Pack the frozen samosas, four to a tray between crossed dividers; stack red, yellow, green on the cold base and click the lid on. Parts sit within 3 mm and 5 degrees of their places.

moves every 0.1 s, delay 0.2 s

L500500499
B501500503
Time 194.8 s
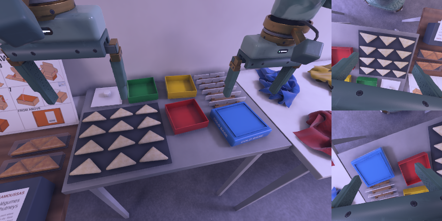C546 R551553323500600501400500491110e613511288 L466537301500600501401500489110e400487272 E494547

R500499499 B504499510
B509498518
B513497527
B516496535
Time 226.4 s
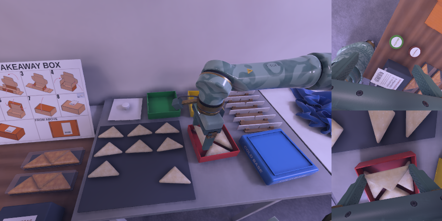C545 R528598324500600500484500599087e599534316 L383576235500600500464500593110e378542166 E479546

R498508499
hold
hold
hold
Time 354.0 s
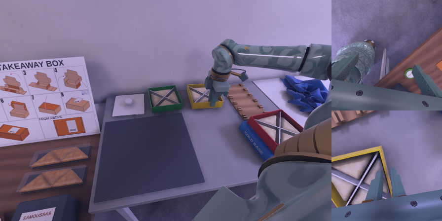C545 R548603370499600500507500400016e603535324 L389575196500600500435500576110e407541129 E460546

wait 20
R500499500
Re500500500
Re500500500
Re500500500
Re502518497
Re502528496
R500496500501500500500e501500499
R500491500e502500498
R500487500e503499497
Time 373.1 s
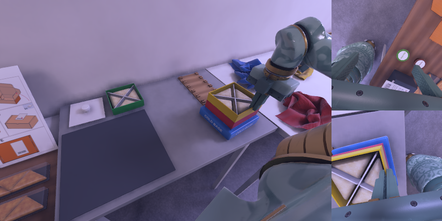C545 R572581340497600503551504414002e623545289 L390572195500600500435500576110e408538128 E460546

hold
hold
hold
hold
R500491499
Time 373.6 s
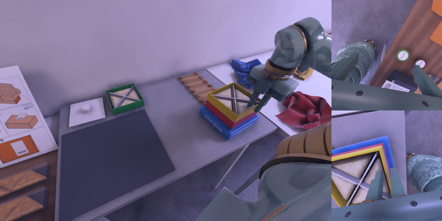C545 R572581340497600503551504414016e623545289 L390572195500600500435500576110e408538128 E460546

R497482500500500500484
R484480505500500499500
R471483511499500499500e487491538
R463490514498500499500e483491543
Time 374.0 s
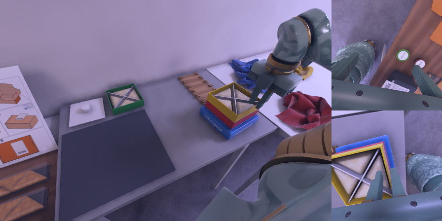C545 R571576341497600503550504414016e622544290 L390572195500600500435500576110e408538128 E460546

R463497513e481490539
R472501509499500499500e485492527
R482503506e490495516
R491502503e495498507
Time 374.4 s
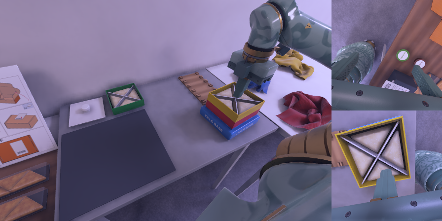C545 R556572346500600501551501414000e616538307 L390571194500600500435500576110e408538128 E460546

hold
R500499500
hold
R500501500
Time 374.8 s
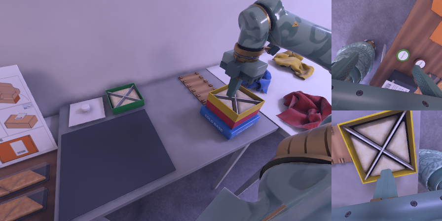C545 R552572347500600500550500414000e613537312 L390571194500600500435500576110e408538128 E460546

R500510500
R499518500500500501500
R499519501
R500516500
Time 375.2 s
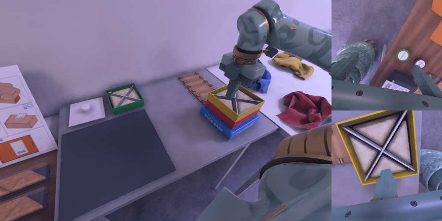C545 R552575347500600500551500414000e613537311 L390571194500600500435500576110e408538128 E460546

R500509500
hold
hold
hold
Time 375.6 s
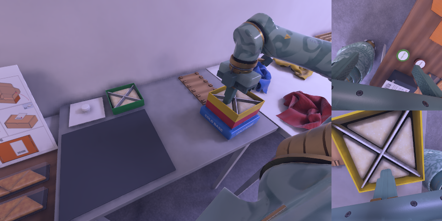C545 R552581348499600500550501414000e614538311 L390571194500600500435500576110e408538128 E460546

R501500500
R503500499
R504500499500501500500
R504500499
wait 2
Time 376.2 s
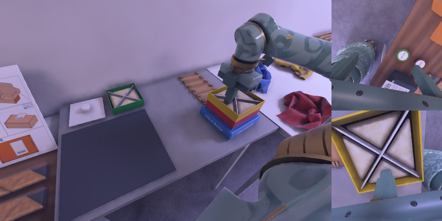C545 R553581347499600500550501413000e614538310 L390571194500600500435500576110e408538128 E460546

R500500500
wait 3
R500498500
R500494500
R500489500
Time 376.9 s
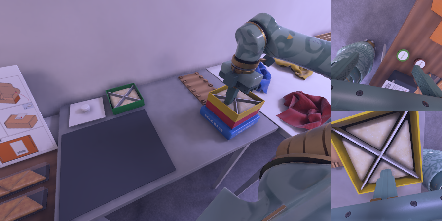C545 R553581347499600500550501413000e614538309 L390571194500600500435500576110e408538128 E460546

R500485500
R500484500
R500485500
R500491500
